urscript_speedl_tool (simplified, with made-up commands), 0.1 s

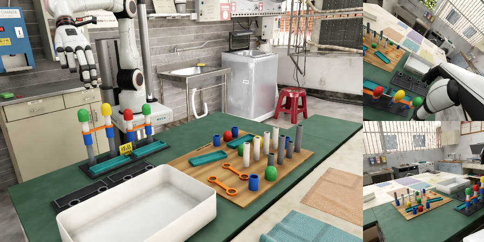R -356 163 940, 0 100 1, 51 1 -86, 114, tips 21 -2 177, 33 131 178, 9 135 178, -14 57 94, -30 55 85. Base. Camera 1317, -2 34 94, 100 6 0

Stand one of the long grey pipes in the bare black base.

speedl(in_tool([0.175, 0.149, 0.052, -0.04, 0.02, -0.08]), a=5)
rq_move(66)
set_thumb([0.000, 0.000, 0.000])
set_index([0.000, -0.035, 0.000])
set_middle([0.000, -0.040, 0.000])
set_ring([0.000, 0.000, 0.000])
set_little([0.000, 0.000, 0.000])
set_base([0.000, 0.000, 0.00])
